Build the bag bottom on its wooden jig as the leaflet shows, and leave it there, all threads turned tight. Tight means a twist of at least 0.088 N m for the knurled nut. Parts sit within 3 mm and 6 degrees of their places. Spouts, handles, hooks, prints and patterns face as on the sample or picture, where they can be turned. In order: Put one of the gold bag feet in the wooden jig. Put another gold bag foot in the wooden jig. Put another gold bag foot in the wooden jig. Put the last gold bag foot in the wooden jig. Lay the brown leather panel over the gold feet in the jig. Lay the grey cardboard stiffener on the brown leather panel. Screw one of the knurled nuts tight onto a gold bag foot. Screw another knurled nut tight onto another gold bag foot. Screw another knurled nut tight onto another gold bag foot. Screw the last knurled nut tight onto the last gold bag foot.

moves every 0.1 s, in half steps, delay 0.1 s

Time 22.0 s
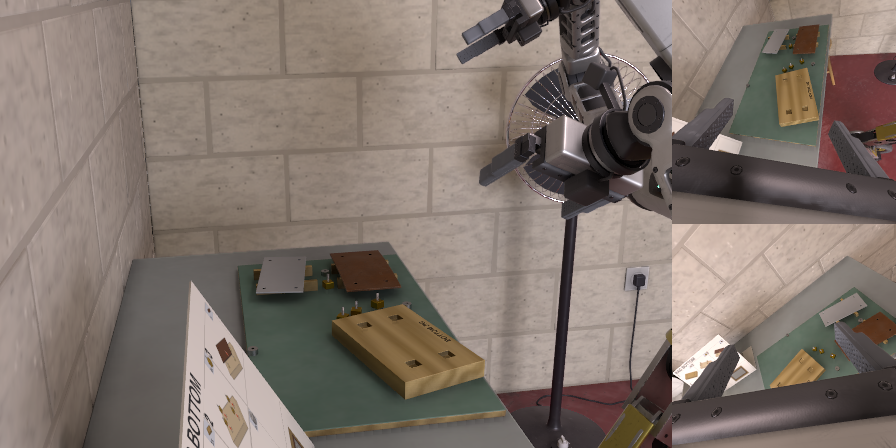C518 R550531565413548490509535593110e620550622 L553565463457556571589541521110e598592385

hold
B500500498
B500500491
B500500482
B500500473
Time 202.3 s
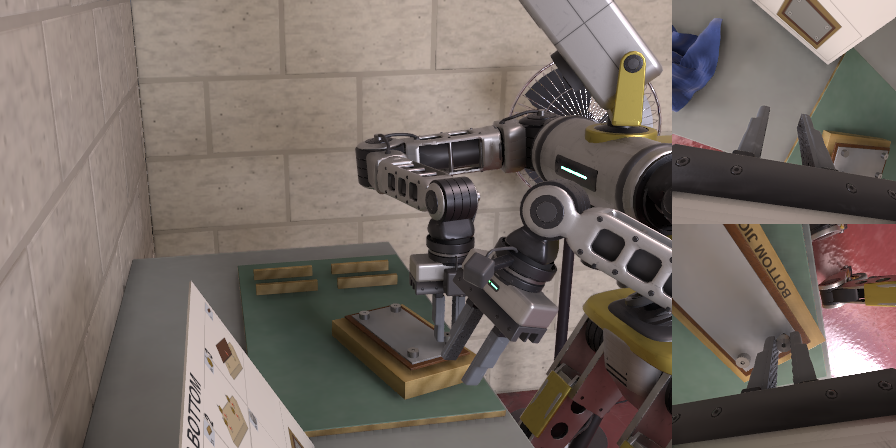C518 R538634504500600499599500513015e517581573 L532611440458590508456472586033e612589401

hold
hold
R498500501
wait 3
R500504500
R500510500
R500512500
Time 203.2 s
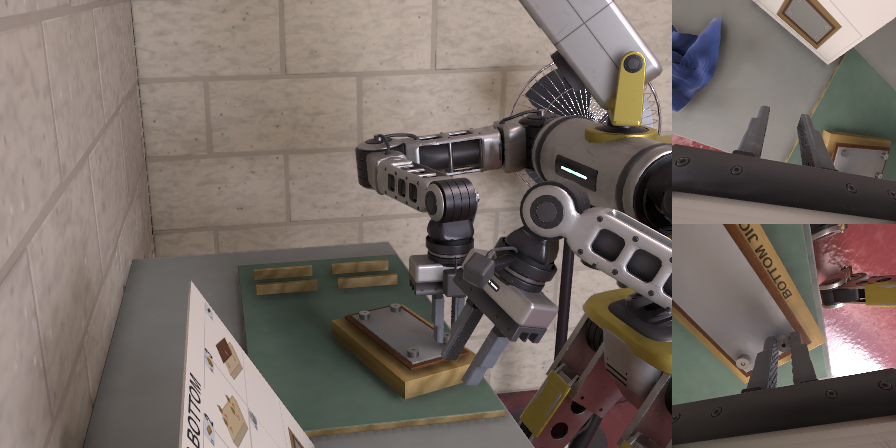C518 R538634504500600499599500513015e517581573 L532611440458590508456472586033e612589401

R500512500
hold
hold
hold
R500504500500546500500
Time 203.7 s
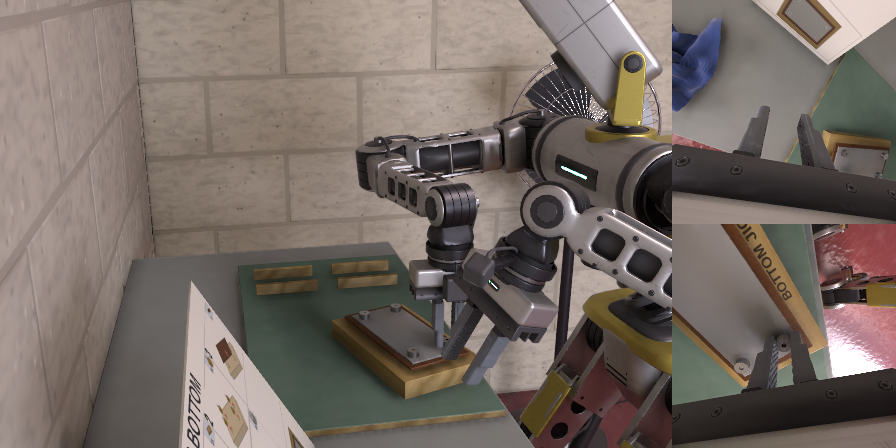C518 R538636504500600499599500513015e517582574 L532611440458590508456472586033e612589401

R500504500500592500500
R500502500500610500500
R500502500500612500500
R500502500499610498500
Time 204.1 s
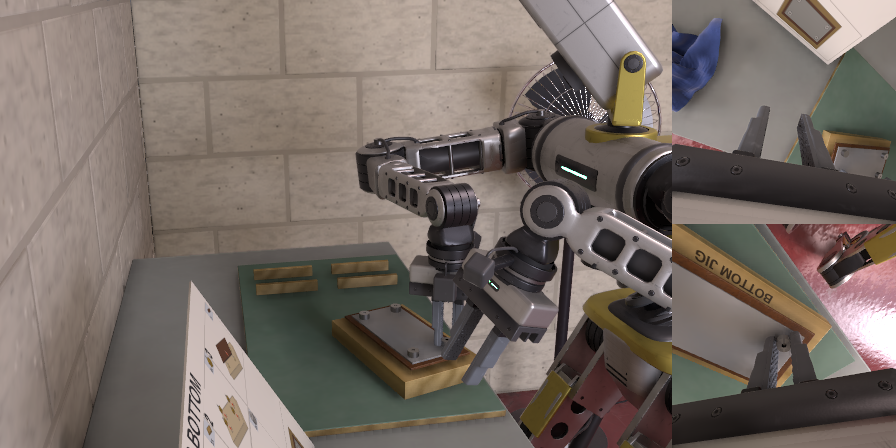C518 R538636504500600499591500459015e517583573 L532611440458590508456472586033e612589401

R500502500499610498500
R500502500500612500500
R500502500500612500500
R500502500500612500500e503520500
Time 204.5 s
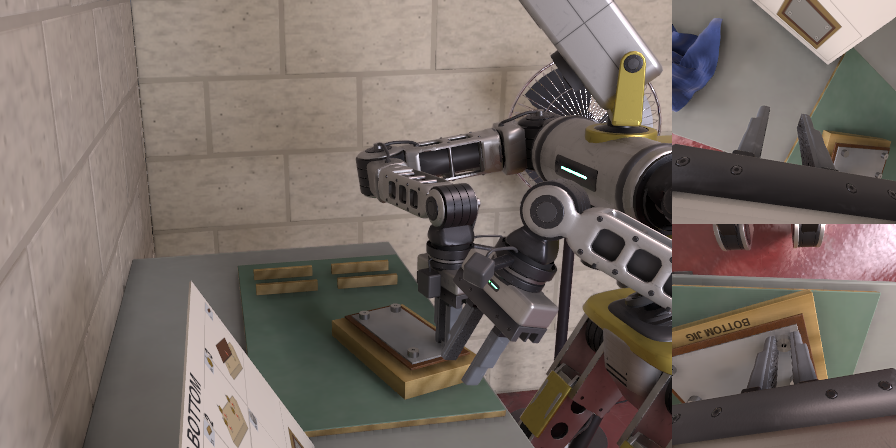C518 R538636504500600499541499409015e517585573 L532611440458590508456472586033e612589401

R500502500499610498500
R500502500499610498500
R500502500500612500500
R500502500500612500500
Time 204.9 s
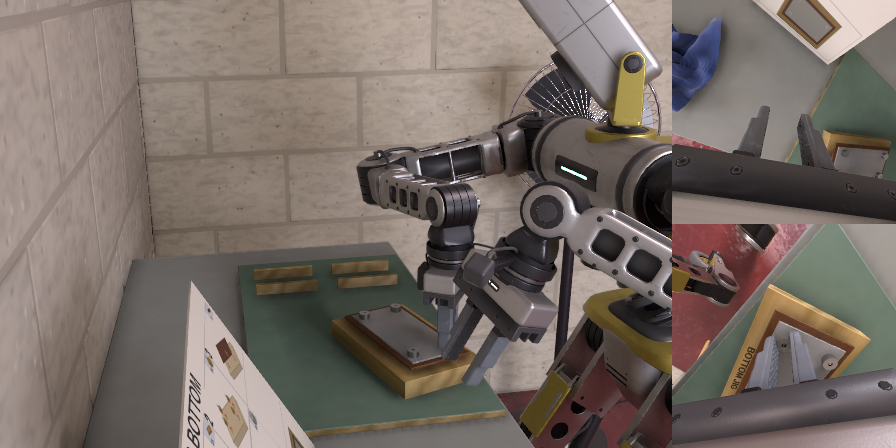C518 R538636504500600499451499413015e518589573 L532611440458590508456472586033e612589401

R500502500500610500500
R500502500500610500500
R500502500500612500500e498494501
R500502500499612498500
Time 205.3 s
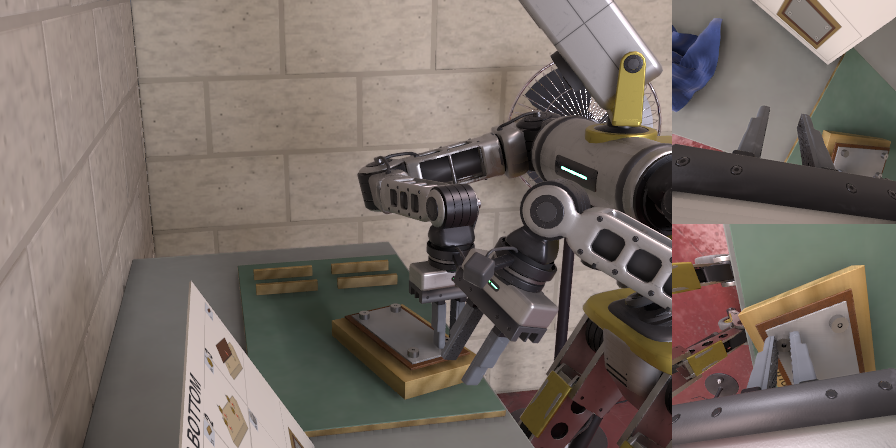C518 R538636504500600500402500478015e519591573 L532611440458590508456472586033e612589401

R500502500499610498500
R500502500500610500500
R500502500502610499500e498496501
R500502500500610500500e497488502
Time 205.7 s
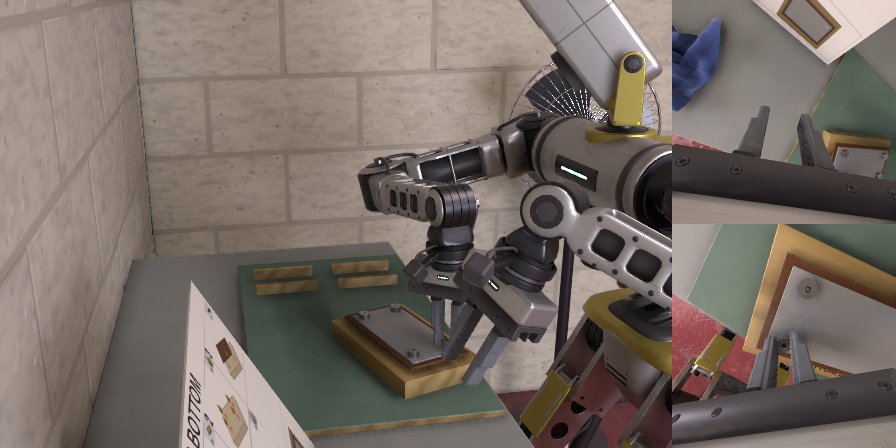C518 R538636504500600500419500558015e519592573 L532611440458590508456472586033e612589401

R500502500500610500500
R500502500500610500500
R500502500500612500500
R500502500500612500500e498494501
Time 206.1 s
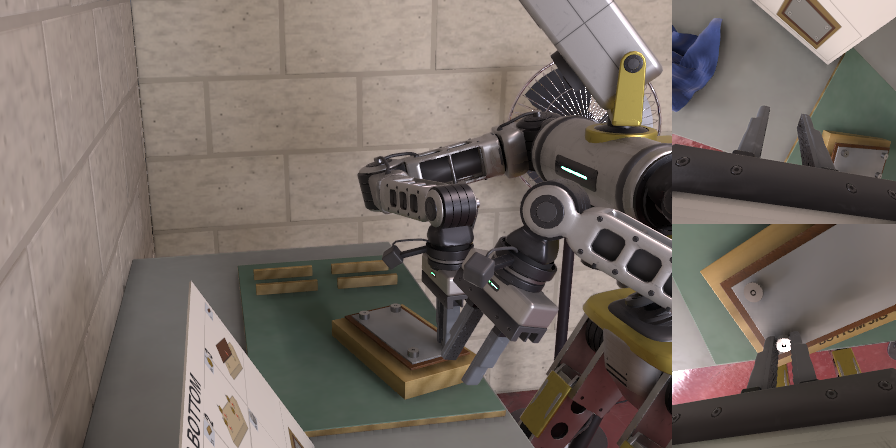C518 R538636504500600500488500599015e519592573 L532611440458590508456472586033e612589401

R500502500499610498500e495482503
R500502500499610498500
R500502500502602499500
R500502500502564499500
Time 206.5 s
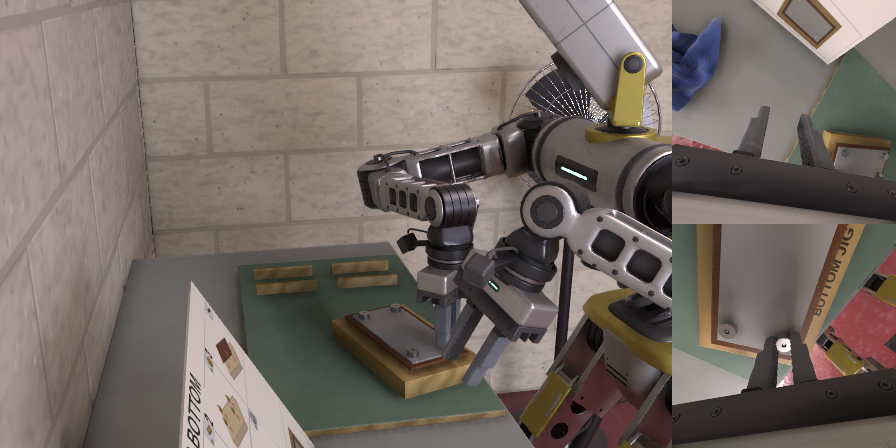C518 R538636504500600499558501582015e518591573 L532611440458590508456472586033e612589401

hold
hold
R500502500500500500500
hold
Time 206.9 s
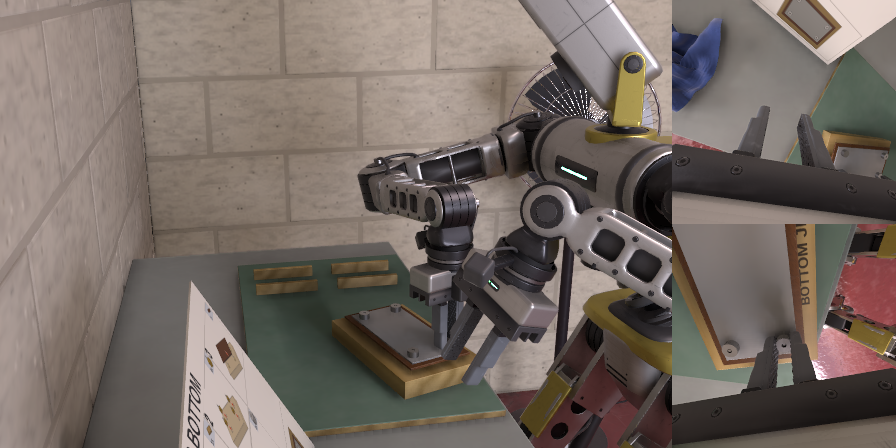C518 R538636504500600499584500554015e519592573 L532611440458590508456472586033e612589401

hold
R500502500500498500510
hold
hold
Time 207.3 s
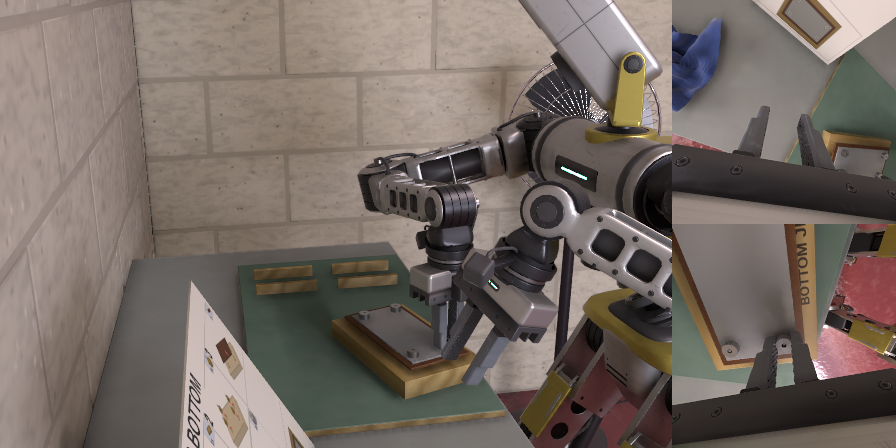C518 R538636504500600499585500553025e519592573 L532611440458590508456472586033e612589401

hold
R500500500500492500500
R500500500500454500500
R500500500500412500500
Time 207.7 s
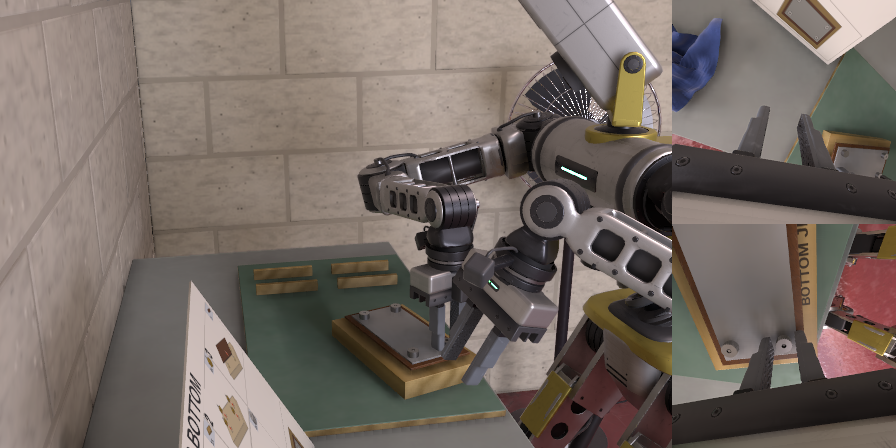C518 R538636504500600499583500556025e519592573 L532611440458590508456472586033e612589401

R500498500500394500500
R500500500498390501500
R500500500498390501500
R500500500500390500500
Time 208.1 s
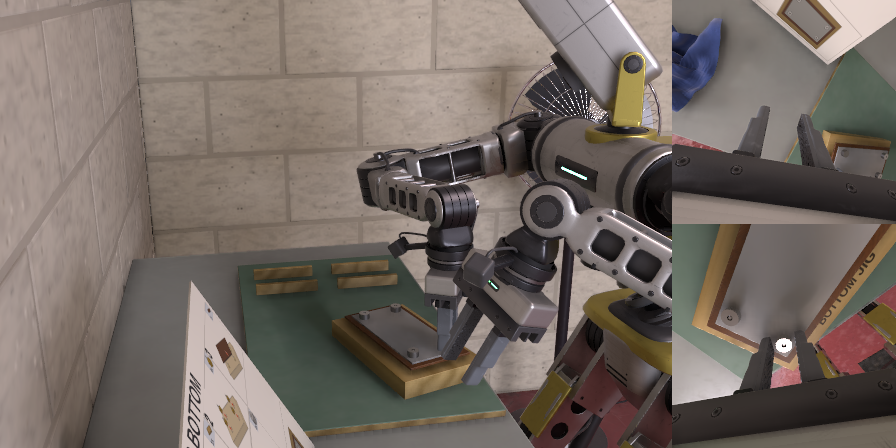C518 R538636504501600499524500597025e518589573 L532611440458590508456472586033e612589401

R500500500500390500500
R500500500500390500500
R500500500500390500500
R500500500498390501500
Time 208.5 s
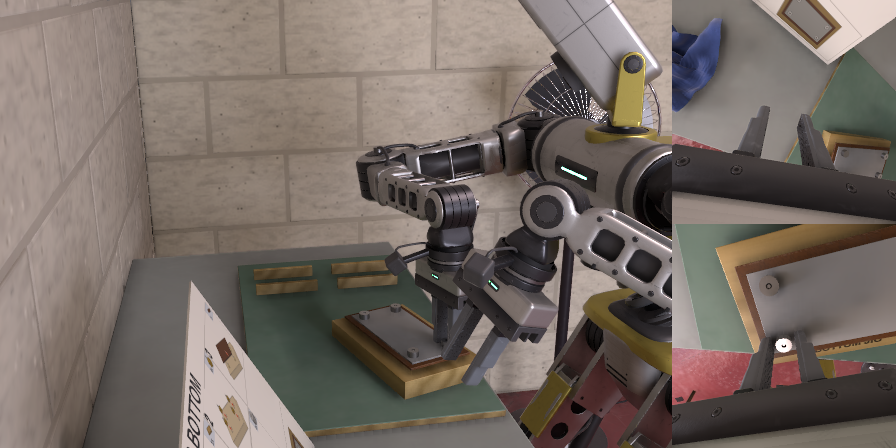C518 R538636504501600500445500583025e518586573 L532611440458590508456472586033e612589401

R500500500498390501500
R498500501500390500500
R500500500500390500500
R500500500500390500500
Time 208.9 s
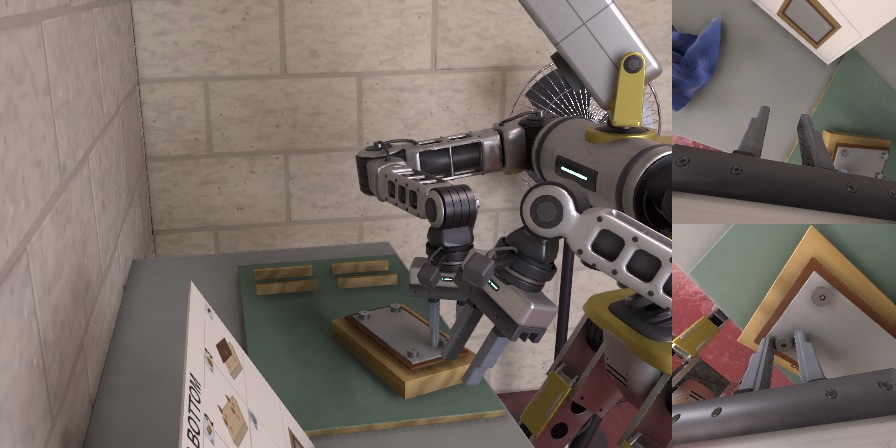C518 R538636504500600500401500515025e517584573 L532611440458590508456472586033e612589401

R500500500501388502500
R500500500498388501500
R500500500500390500500
R500500500500390500500
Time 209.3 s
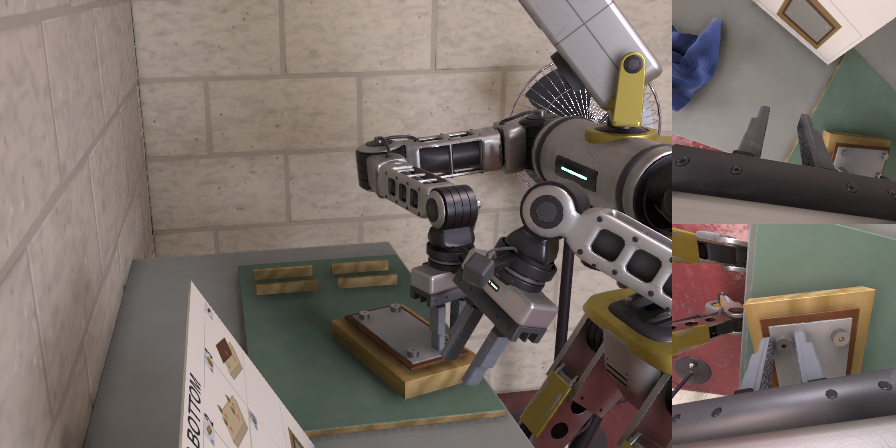C518 R538636504500600500423500436025e517582573 L532611440458590508456472586033e612589401

R502500499500390500500
R500500500500390500500
R500500500500390500500
R500500500500390500500
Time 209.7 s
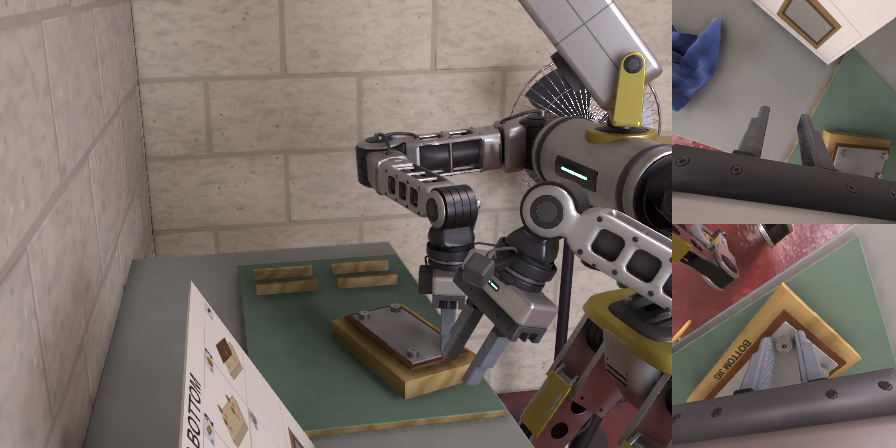C518 R538636504500600500495500400025e517580573 L532611440458590508456472586033e612589401

R500500500498390501500
R500500500498390501500
R500500500501390502500
R500500500501390502500
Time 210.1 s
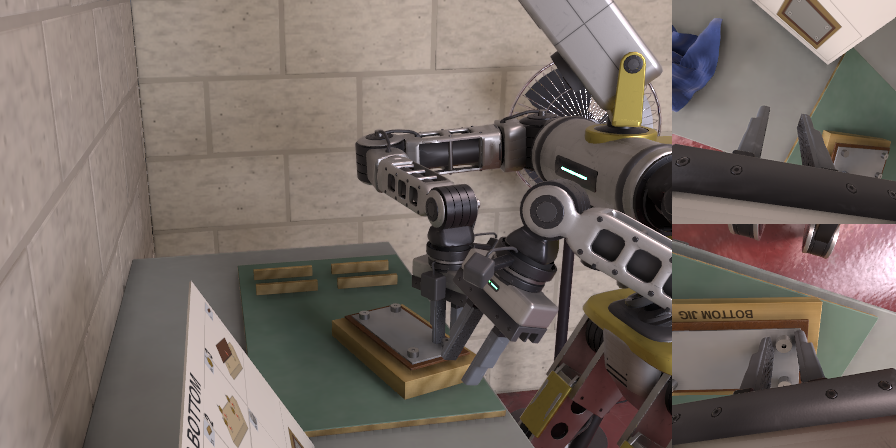C518 R538636504500600499571499429025e517579574 L532611440458590508456472586033e612589401

R500500500500390500500
R498500501500396500500
R500500500500436500500
R500500500500478500500
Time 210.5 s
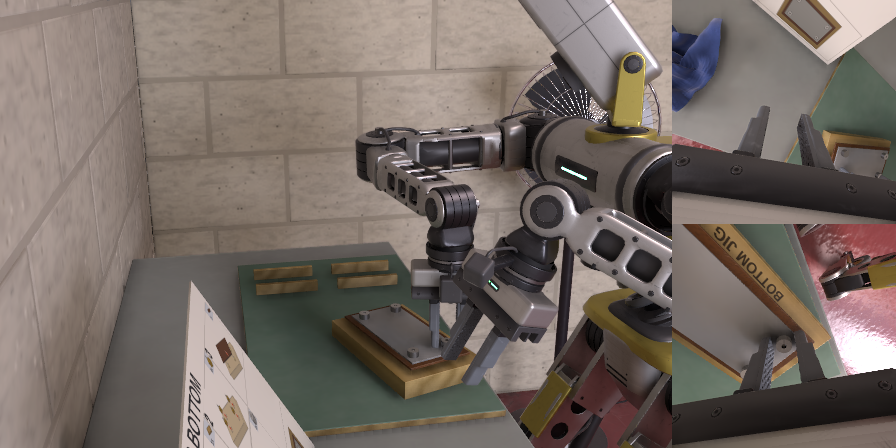C518 R538636504500600499600500503025e517578574 L532611440458590508456472586033e612589401

hold
R500500500500500500475
hold
hold
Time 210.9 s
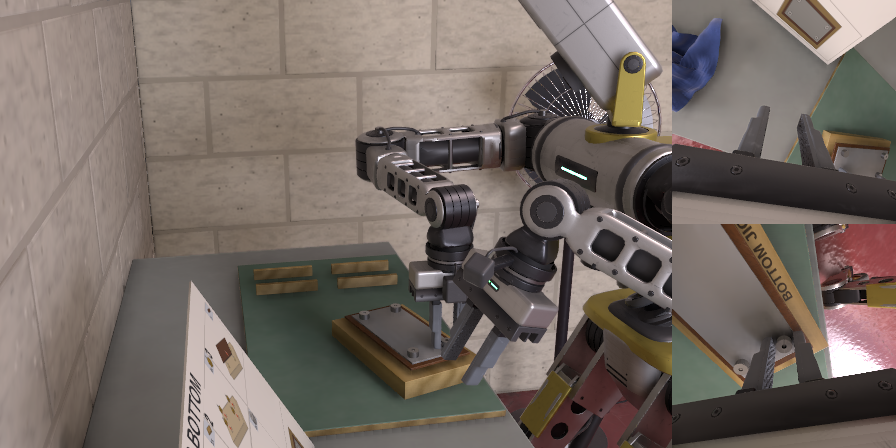C518 R538636504500600499599500513016e517578574 L532611440458590508456472586033e612589401

hold
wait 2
R500498500500546500500
R500498500500594500500
R500500500500610500500
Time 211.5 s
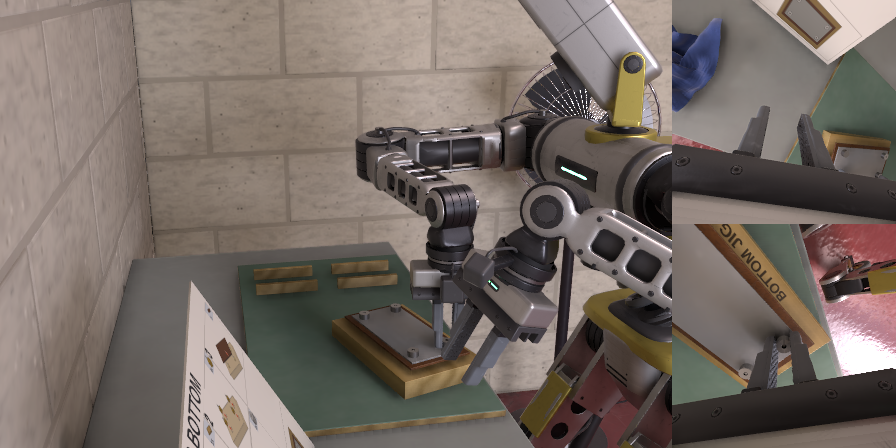C518 R538636504500600499599500489015e517578573 L532611440458590508456472586033e612589401

R500500500500610500500
R500500500500610500500
R500500500499610498500
R500498500499610498500
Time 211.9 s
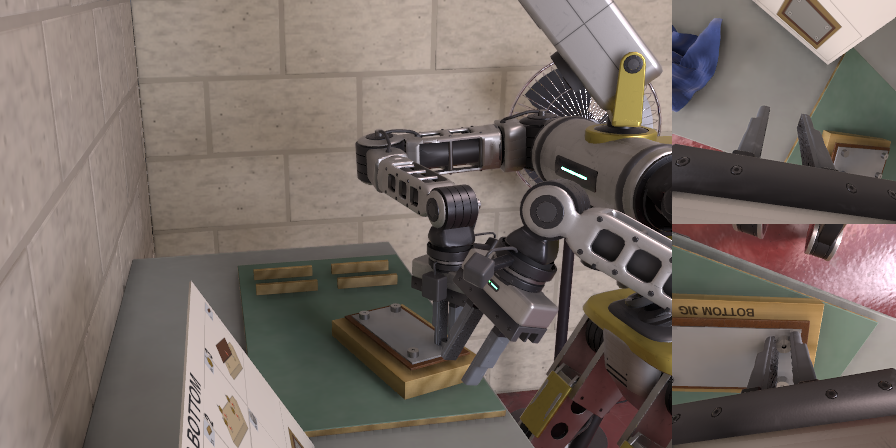C518 R538636504499600499559500419015e517579573 L532611440458590508456472586033e612589401

R500498500500610500500
R498500501502610499500
R498500501500610500500
R498500501500610500500
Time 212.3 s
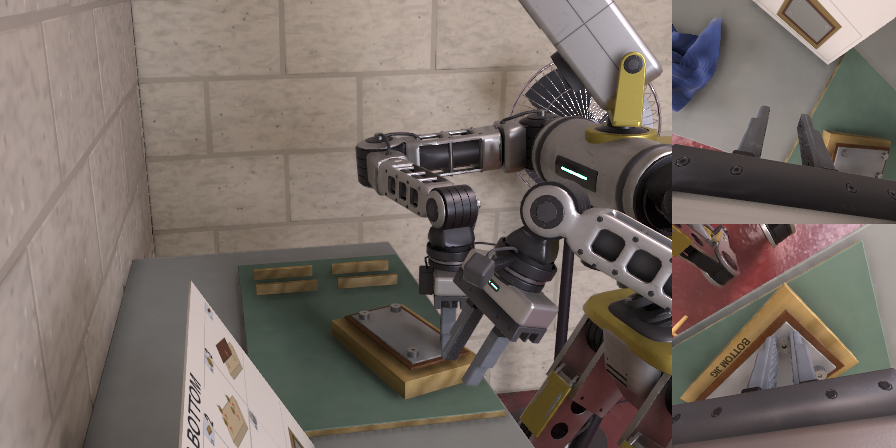C518 R538636504500600499490499401015e517581573 L532611440458590508456472586033e612589401

R498500501500610500500
R498500501500612500500
R498500501500612500500
R498498501502610499500
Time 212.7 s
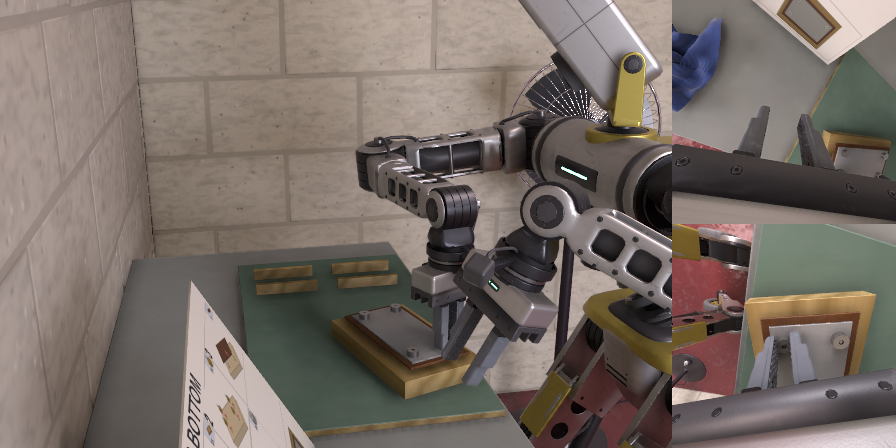C518 R538636504500600499414500450015e517582573 L532611440458590508456472586033e612589401

R500498500502610499500
R500500500500610500500
R501500502500610500500
R501500502500610500500
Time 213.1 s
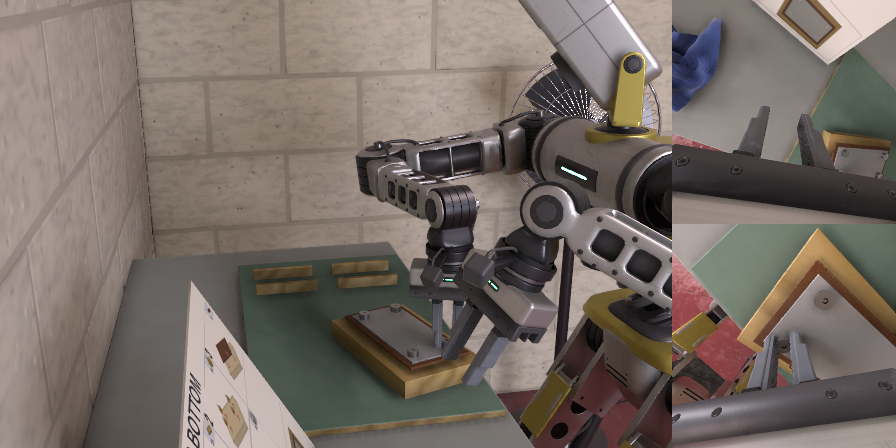C518 R538637504500600500405500530015e517584573 L532611440458590508456472586033e612589401

R500498500502610499500
R500498500502610499500
R500500500500610500500
R500500500500610500500
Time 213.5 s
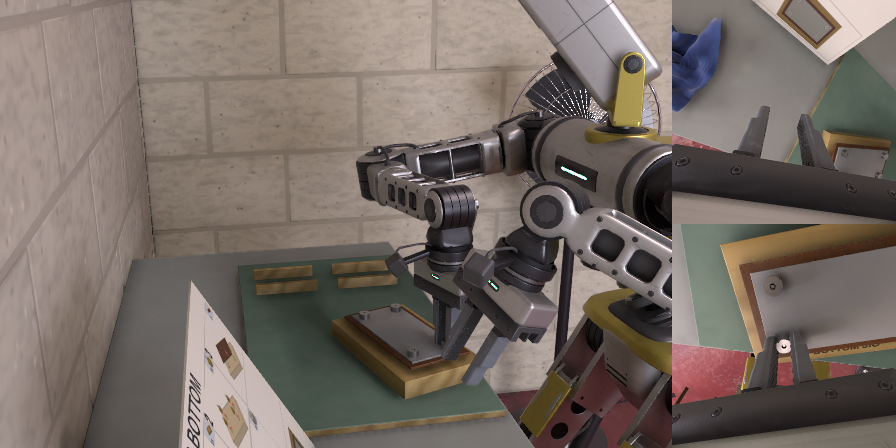C518 R538636504501600500458500591015e518587573 L532611440458590508456472586033e612589401

R500498500500610500500
R500498500500612500500
R500500500500612500500
R500500500500610500500
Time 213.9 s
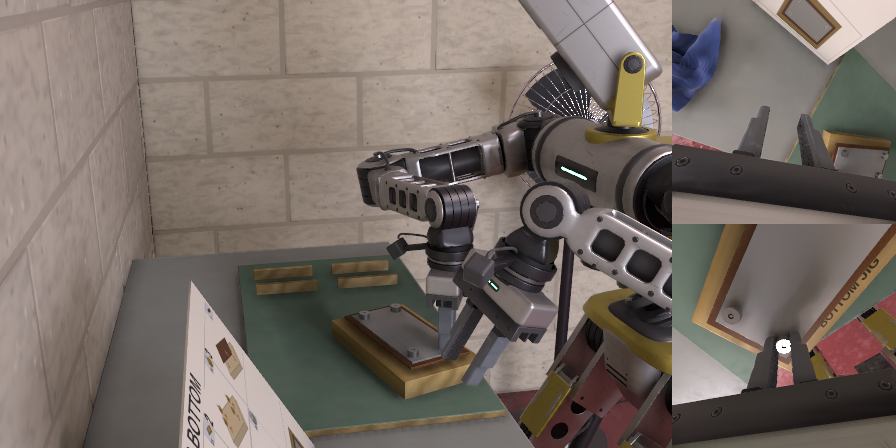C518 R538636504500600499540501592015e518589573 L532611440458590508456472586033e612589401

R500500500500602500510
R500498500499564498500
hold
hold
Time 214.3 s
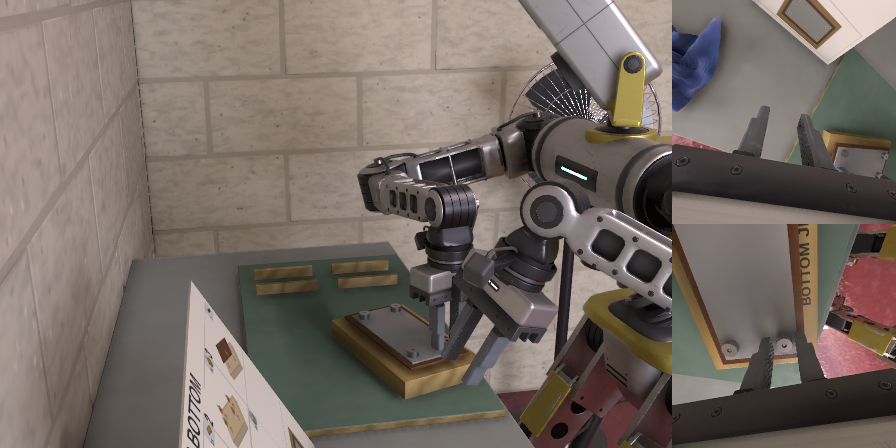C518 R538636504500600499584500554025e519592573 L532611440458590508456472586033e612589401

hold
hold
R500502500501454502500
R500500500501408502500
R500500500500392500500
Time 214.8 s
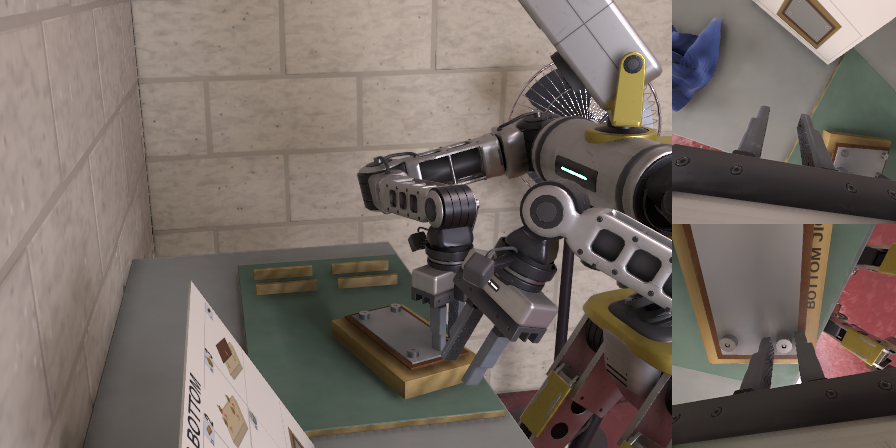C518 R538636504500600499569500572025e519591573 L532611440458590508456472586033e612589401

R500500500500390500500
R500500500500390500500
R500500500500390500500
R500500500500390500500
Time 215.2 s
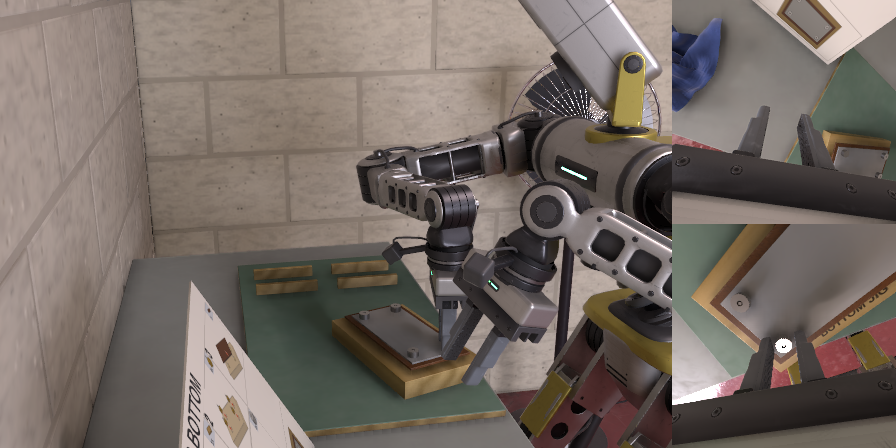C518 R538636504501600500494500600025e518588573 L532611440458590508456472586033e612589401

R500500500500390500500
R500500500498390501500
R500500500498390501500
R500500500500390500500
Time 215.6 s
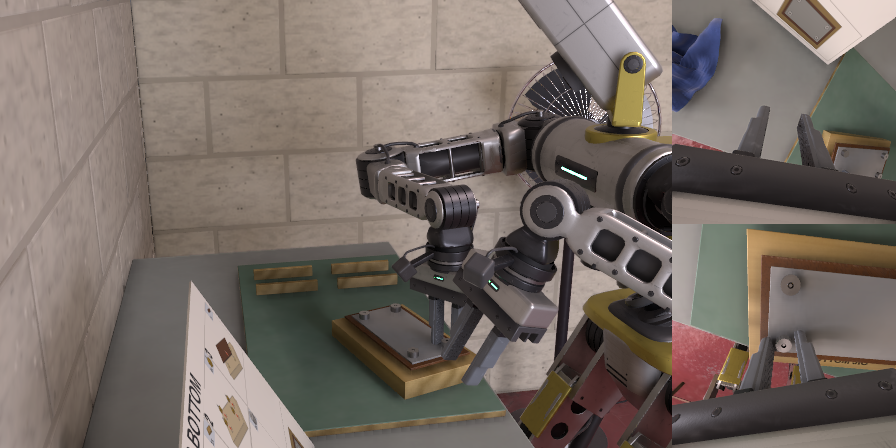C518 R538636504500600500422500562025e517586573 L532611440458590508456472586033e612589401

R500500500500388500500
R500500500500388500500
R500500500500390500500
R500500500498390501500
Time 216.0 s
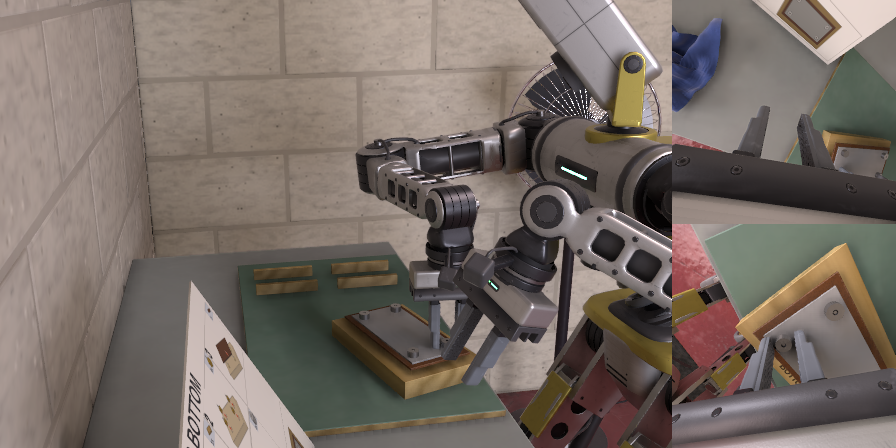C518 R538636504500600500401500483025e517583573 L532611440458590508456472586033e612589401

R500500500498390501500
R498498501501390502500
R500500500501390502500
R500500500500390500500
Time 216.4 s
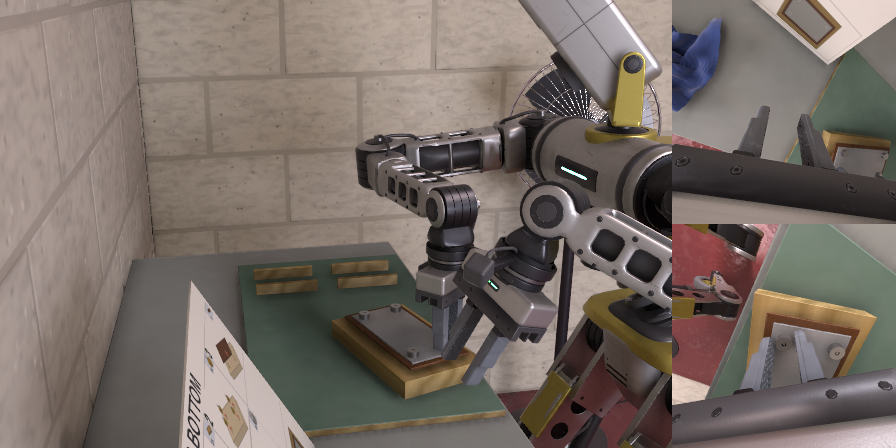C518 R538636504499600500446499416025e517581573 L532611440458590508456472586033e612589401

R500500500500390500500
R500500500500390500500
R500500500500390500500
R500500500500390500500
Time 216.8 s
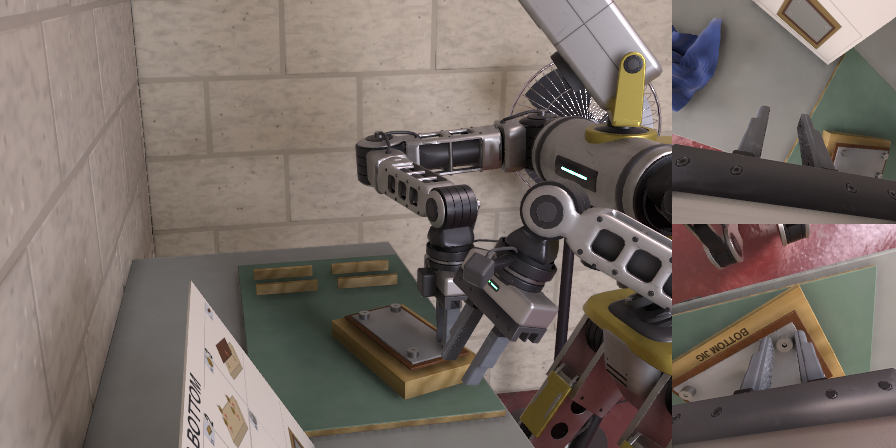C518 R538636504500600499526499403025e517580573 L532611440458590508456472586033e612589401

R500500500500390500500
R500500500500390500500
R500500500500390500500
R500500500500390500500
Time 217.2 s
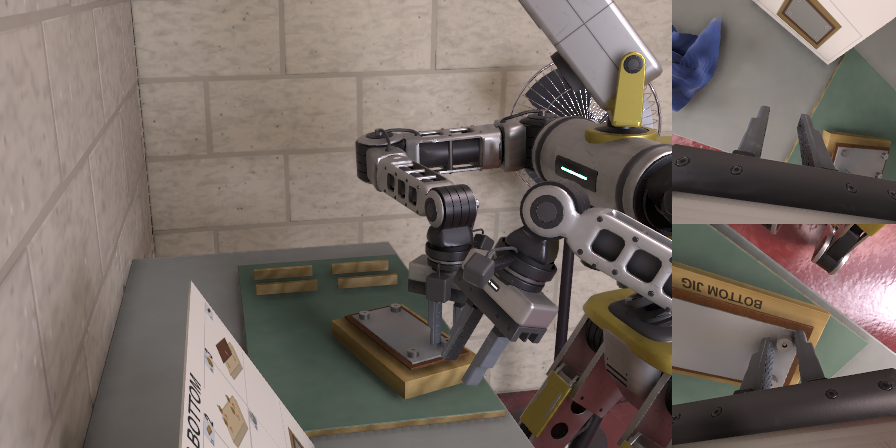C518 R538636504500600499589499454025e517579574 L532611440458590508456472586033e612589401

R500500500498396501500
R500500500498436501500
R500500500501478502500
hold
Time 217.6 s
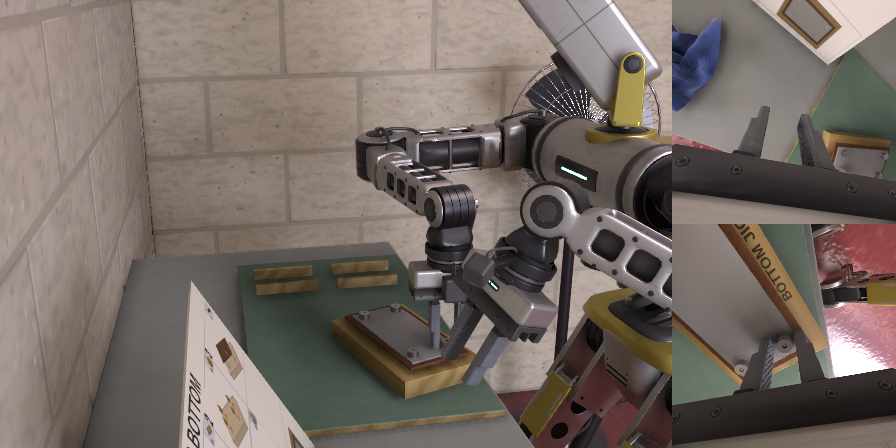C518 R538636504500600499599500512025e517578574 L532611440458590508456472586033e612589401

R500500500500500500475
R500500500
hold
hold
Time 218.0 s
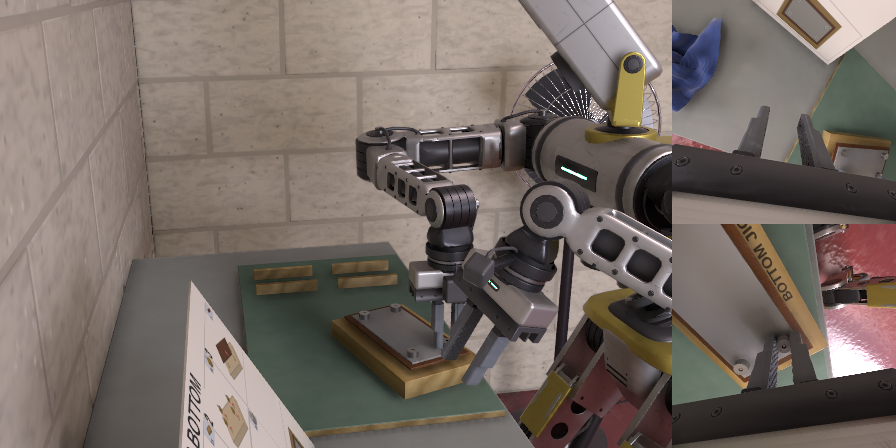C518 R538636504500600499599500513015e517578573 L532611440458590508456472586033e612589401

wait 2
R500500500500546500500
R500500500500592500500
R500500500500608500500
R499500498499610498500
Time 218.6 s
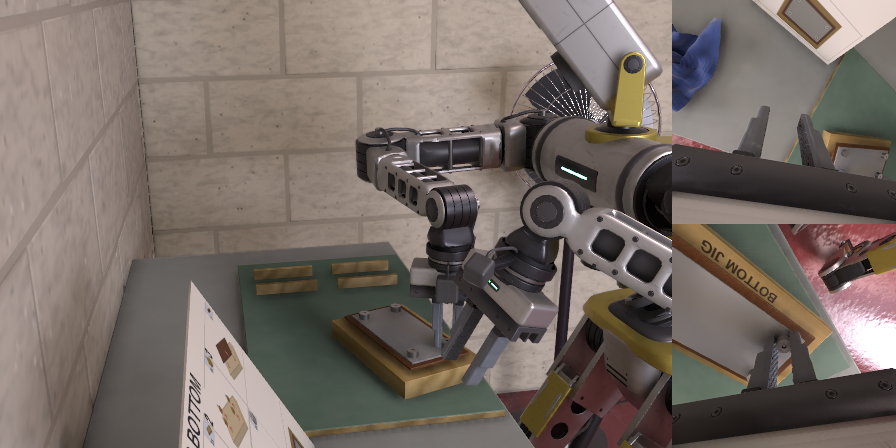C518 R538636504500600499595500469015e517578573 L532611440458590508456472586033e612589401

R499500498499612498500
R499500498500612500500
R498500501500610500500
R498500501500610500500
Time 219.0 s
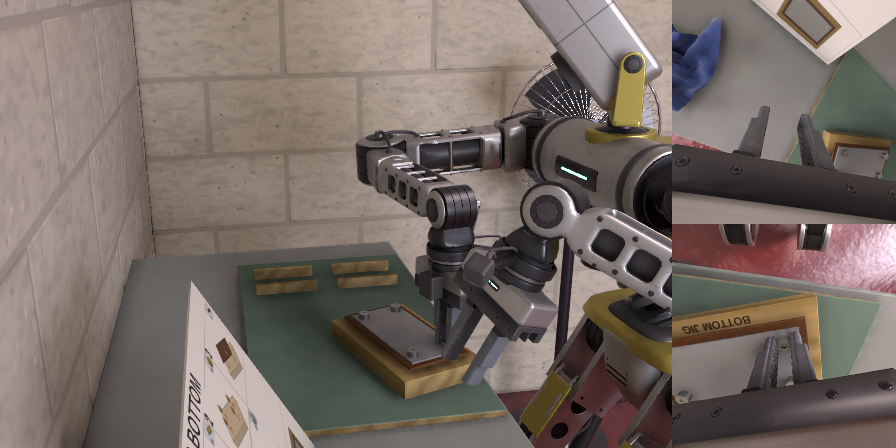C518 R538636504500600500541500409015e517580573 L532611440458590508456472586033e612589401

R498500501500610500500
R498500501500610500500
R498500501500610500500
R498500501500610500500
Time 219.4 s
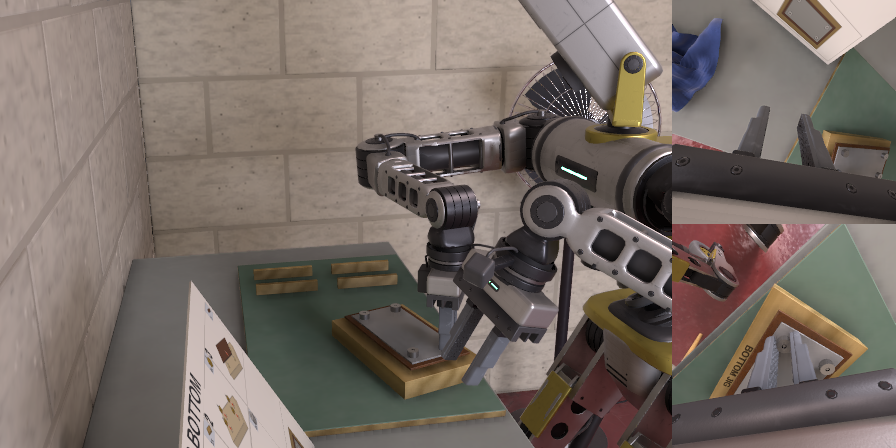C518 R538637504500600499460499408015e517581573 L532611440458590508456472586033e612589401

R498500501500612500500
R498500501502612499500
R498500501502610499500
R500500503501610502500
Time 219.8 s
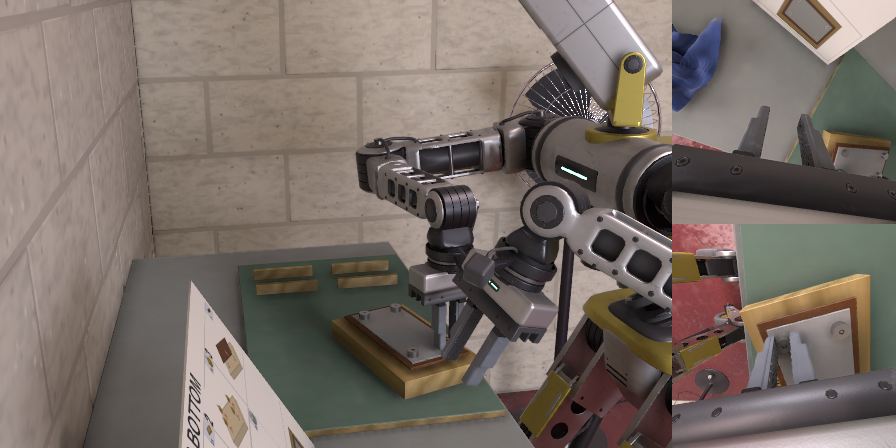C518 R538637504500600499409500459015e517583573 L532611440458590508456472586033e612589401

R500500503501610502500
R500500503502610499500
R501500502502610499500
R501500502502610499500
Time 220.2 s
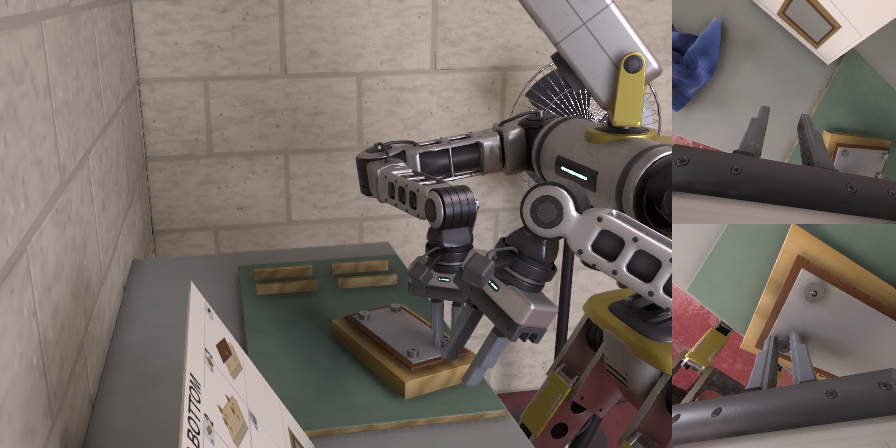C518 R538637504500600499408500540015e517585573 L532611440458590508456472586033e612589401

R501500502500610500500
R500498500500610500500
R500498500502610499500
R500500500502610499500
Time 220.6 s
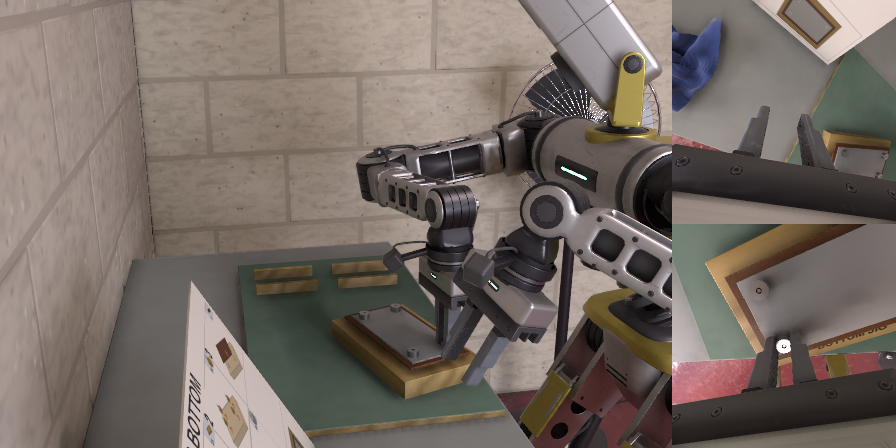C518 R538637504500600500478501598015e518587573 L532611440458590508456472586033e612589401

R500500500500610500500
R500500500500610500500
R500498500500610500500
R500498500500604500510
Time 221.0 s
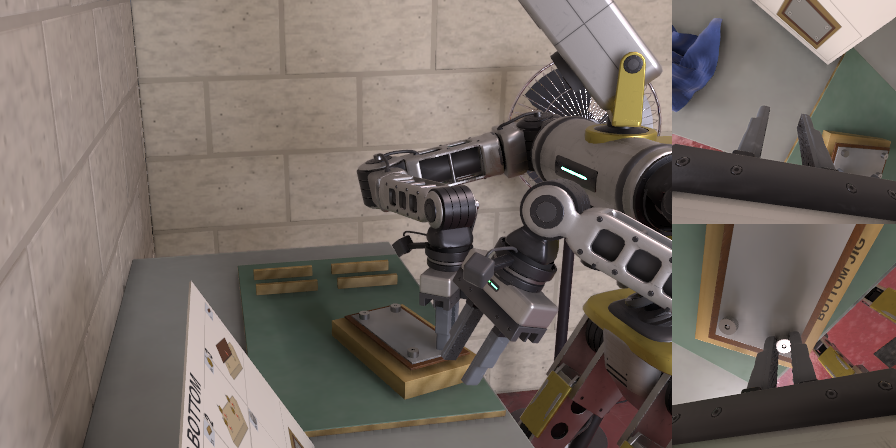C518 R538637504500600500557500582015e518590573 L532611440458590508456472586033e612589401

R500498500500564500500
R502500499500522500500
hold
hold
